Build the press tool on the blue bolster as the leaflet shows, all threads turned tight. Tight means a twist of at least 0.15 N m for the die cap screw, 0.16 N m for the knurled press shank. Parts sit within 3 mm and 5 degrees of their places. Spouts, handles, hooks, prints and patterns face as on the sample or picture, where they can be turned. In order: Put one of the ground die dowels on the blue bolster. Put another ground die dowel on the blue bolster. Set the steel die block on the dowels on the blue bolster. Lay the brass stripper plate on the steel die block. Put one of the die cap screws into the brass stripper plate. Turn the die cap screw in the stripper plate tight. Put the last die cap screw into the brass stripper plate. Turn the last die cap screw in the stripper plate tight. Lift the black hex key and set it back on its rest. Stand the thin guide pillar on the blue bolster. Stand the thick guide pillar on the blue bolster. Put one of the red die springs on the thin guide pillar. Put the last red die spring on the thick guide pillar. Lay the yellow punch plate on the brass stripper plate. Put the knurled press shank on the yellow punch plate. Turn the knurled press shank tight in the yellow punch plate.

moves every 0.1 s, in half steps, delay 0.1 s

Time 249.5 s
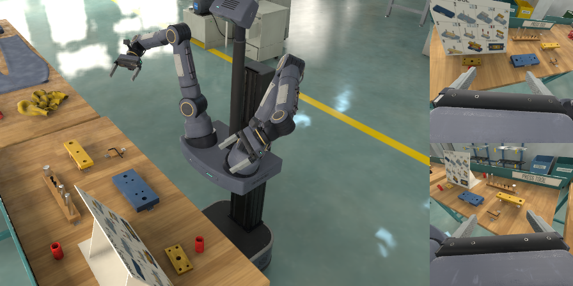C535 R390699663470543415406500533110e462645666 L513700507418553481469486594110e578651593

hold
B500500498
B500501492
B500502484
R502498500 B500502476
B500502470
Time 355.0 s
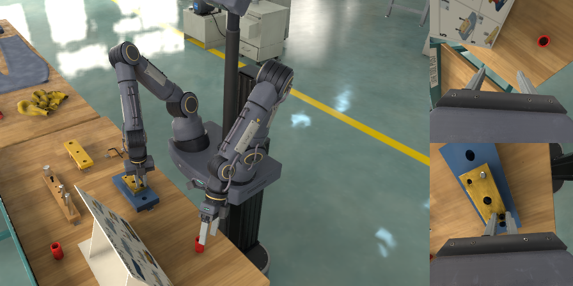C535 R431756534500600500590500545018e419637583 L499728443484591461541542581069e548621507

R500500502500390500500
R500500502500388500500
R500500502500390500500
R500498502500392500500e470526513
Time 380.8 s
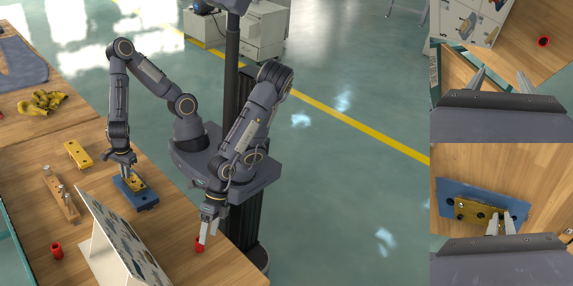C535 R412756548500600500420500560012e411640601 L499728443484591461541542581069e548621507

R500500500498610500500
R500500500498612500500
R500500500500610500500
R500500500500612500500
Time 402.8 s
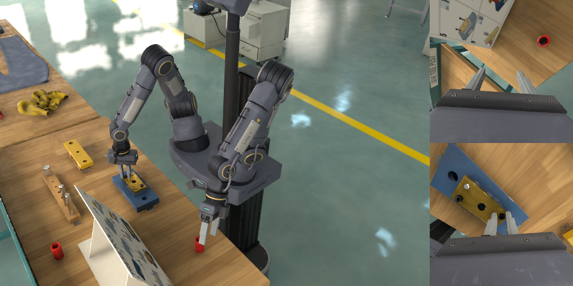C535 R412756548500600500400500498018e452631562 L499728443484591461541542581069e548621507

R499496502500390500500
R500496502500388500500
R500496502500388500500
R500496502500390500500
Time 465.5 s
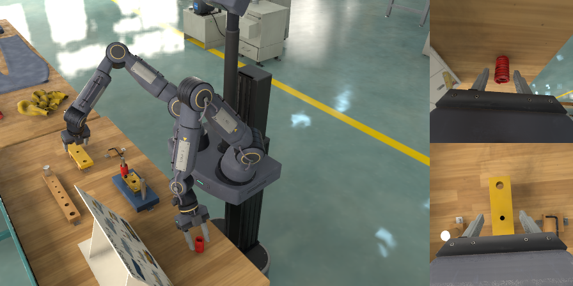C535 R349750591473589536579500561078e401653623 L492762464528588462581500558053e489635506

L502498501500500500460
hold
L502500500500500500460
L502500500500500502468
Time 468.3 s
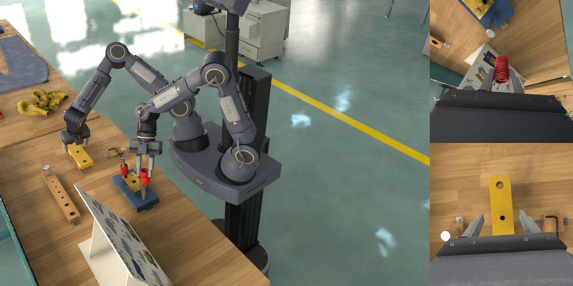C535 R349750591473589536579500561078e401653623 L439722513492588454599500484031e505623525

L481516542500522500500
L496532516500514500500
L502530500
L503518497500502502500
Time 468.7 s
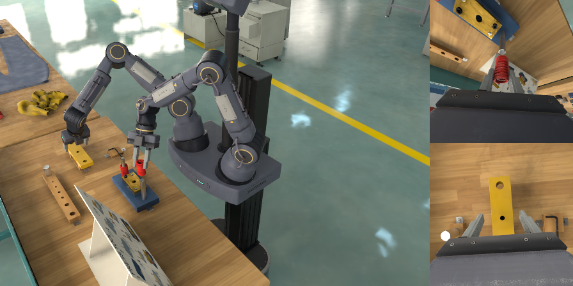C535 R349750591473589536579500561078e401653623 L434723523486588455595500469031e502624529

L504508499
hold
hold
hold
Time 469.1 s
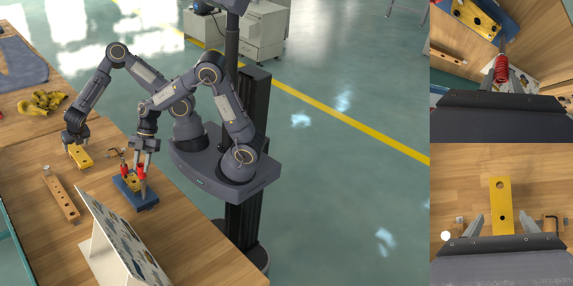C535 R349750590473589536579500561078e401653623 L434727522485588456595500468031e501624529

L500508498
L500516498
L500518498
L502518500
L504526499
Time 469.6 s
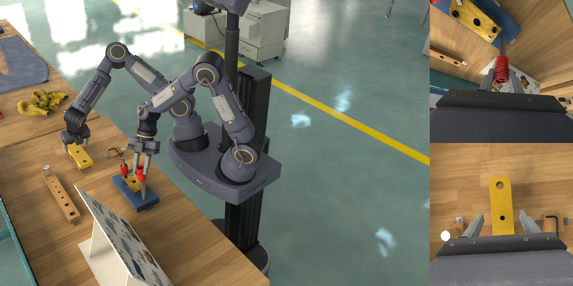C535 R349750590473589536579500561078e401653623 L434730522485588456595500468031e499625530

L504538499
L502554500
L502564501
L502566501
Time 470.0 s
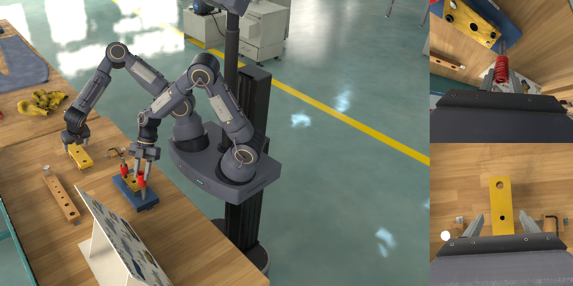C535 R349750590473589536579500561078e401653623 L434738522485588456595500468031e493628533

L504562501
L504548499
L502532501
L502520501
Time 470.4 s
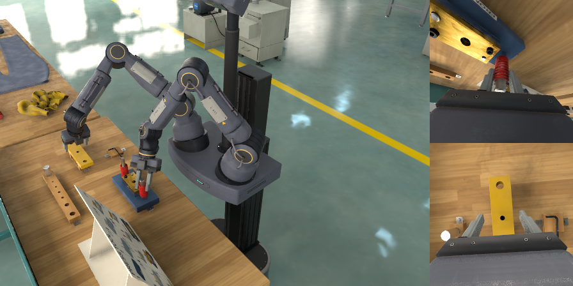C535 R349750590473589536579500561078e401653623 L434751522485588456595500468031e485634538

L502512501e488510495
L502506500e492506492
L502504500e495504497
Le498502500
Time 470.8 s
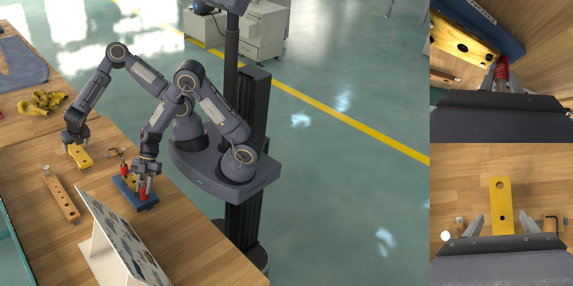C535 R349750590473589536579500561078e401653623 L434755522485588456595500468031e483636538

hold
hold
L504500499502500500515
hold
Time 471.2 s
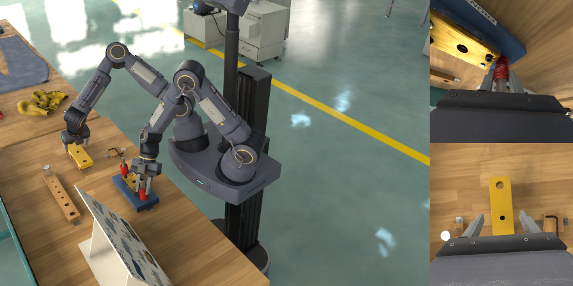C535 R349750590473589536579500561078e401653623 L434755522485588456595500468031e483636538

hold
hold
hold
L502498500
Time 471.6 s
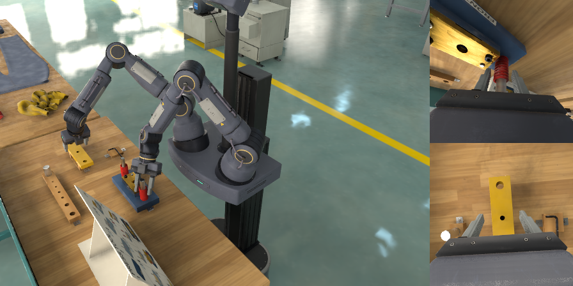C535 R349750591473589536579500561078e401653623 L434755522485589456595500468045e483636537

hold
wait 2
L502474500
L502446500
L504418499
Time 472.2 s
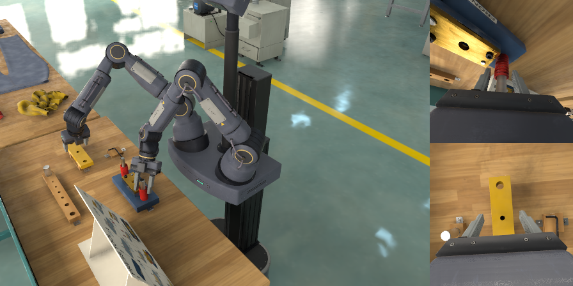C535 R349750591473589536579500561078e401653623 L434752522485589456595500468046e484635537

L504402499500502500500
L507398494499514496500
L515410484497528495500
L535448458496536493500
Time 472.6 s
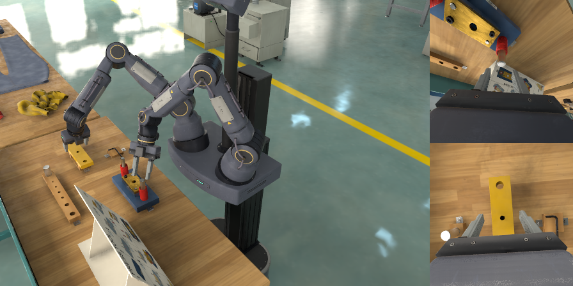C535 R349750591473589536579500561078e401653623 L434732521483589457592499461046e496627530

L553478431496538493500
L564498418496538493500
L566500418496538493500
L567502420498538490500
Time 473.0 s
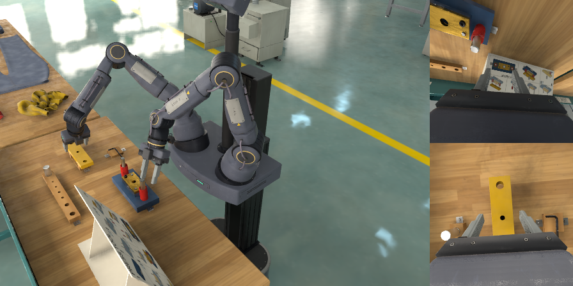C535 R349750590473589536579500561078e401653623 L445728507476589461578493437046e512621519

L566500418498538490500
L568500415496538493500
R502502500 L566500418496538493500
R504520501500500502500 L562500425496536493500
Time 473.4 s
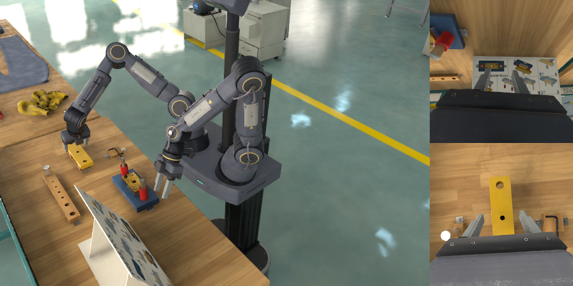C535 R349750590473589536579500561078e401654623 L458728490471590466557488419046e529620509

R504538501 L557500430496532493500
R504546499e479530497 L544500446497526495500
R502542500 L532500461499520496500
R502532501 L521500476499512496500
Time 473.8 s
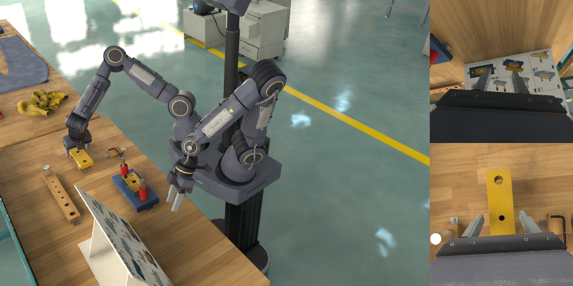C535 R349758590472589536579500561078e399657622 L469728477468590471538484409046e542621505

R502518501 L515498484498508499500
R502506500
hold
hold
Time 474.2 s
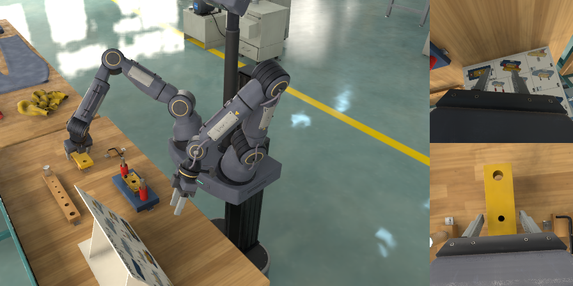C535 R349761590472589536579500561078e397660622 L471728474468590472533483407046e545621505

R502500501500500500460
R502500501500500500460
R502498501500500500460
R502498500500500500460
R502498500500500500460
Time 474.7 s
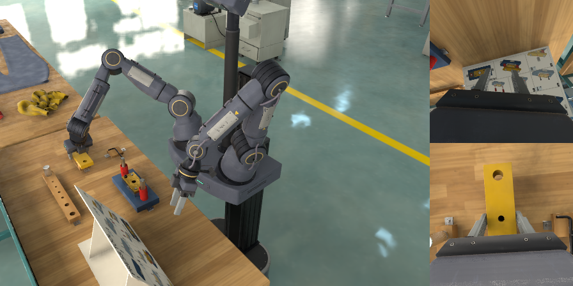C535 R349761591472589536579500561056e397660622 L471728474468590472533483407046e545621505

R500498500500500500490
R500498500500500500490
R502498500500500500490
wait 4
R502474500
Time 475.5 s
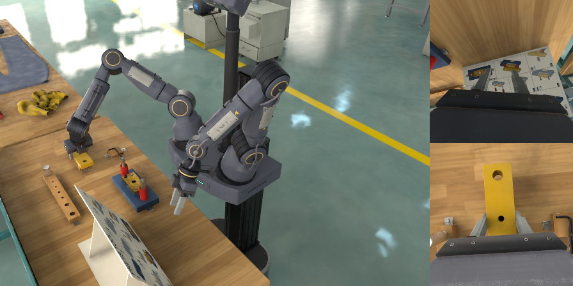C535 R349761591472589536579500561056e397660622 L471728474468590472533483407046e545621505

R502450500500502500500
R500430500500514502500
R506420499501526504500 L506498501500500500500
R511430495500534502500e509484494
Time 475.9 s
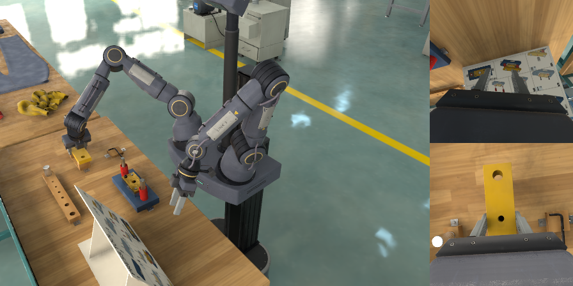C535 R349754591476589538583499555056e399657622 L471728474468590472533483407046e545621505

R515444492500536502500e502494491
R522458490500538502500e500496484
R531464484500538502500e501494479
R538468480500538502500e499494478 L504500499
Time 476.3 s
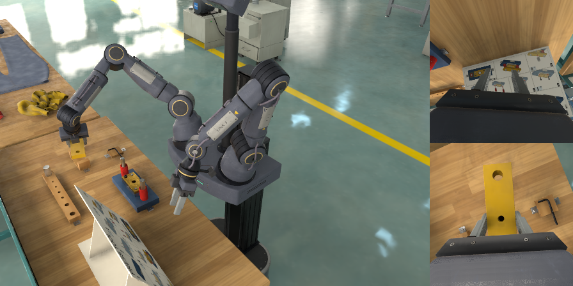C535 R353745589487589543595500531056e400654620 L471728474468591472533483407046e545621505

R540470478500538502500e499494480
R542470477502538500500e499496480
R542472477502538500500e499496480
R541470475500538502500e502494483
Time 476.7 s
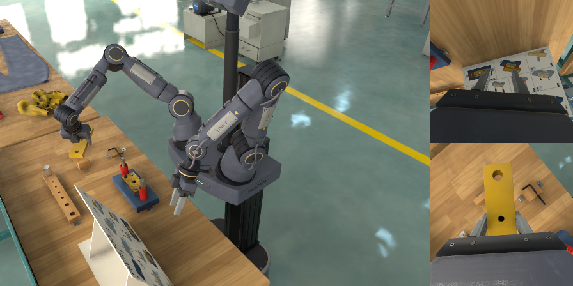C535 R360741585499589545600499502056e400653617 L471728474468591472533483407046e545621505

R541472475500536502500e502494485
R541470475500538500500e502494485
R541470475500538500500e502494485
R539472476500538500500e503494489
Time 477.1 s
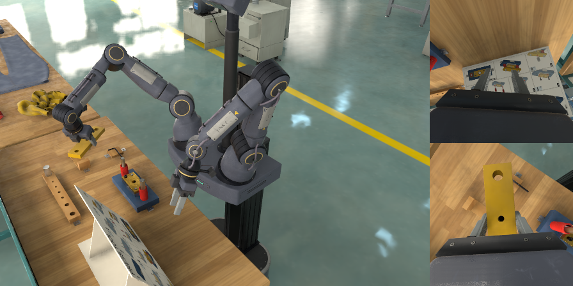C535 R368737580512589543597500474056e401652614 L471728474468591472533483407046e545621505

R541472475500538500500e503494489
R539472474500536500500e504492491
R541474474502536500500e504492491
R541476474502538500500e504492493
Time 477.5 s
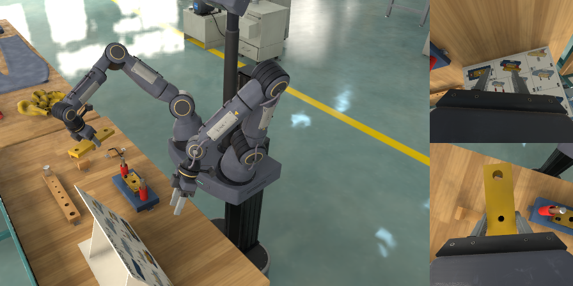C535 R376733575523589538586500448056e402650613 L471728474468591472533483407046e545621505

R541476474500538500500e507490494
R541476474500538500500e510488498
R541478474500538500500e510490498
R539480474500538500500e510488498
